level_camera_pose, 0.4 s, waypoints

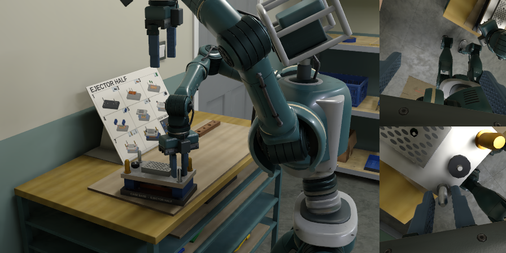R -34 600 1270, 0 100 0, 88 0 48, 24. L -63 217 1094, 0 100 0, 27 0 96, 110. Base. Camera 713, 0 34 94, 100 0 0
R492650568500600500588500548024 L484554524500600500527500596110 B500500500

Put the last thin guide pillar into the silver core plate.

R496635569499600499588501547029
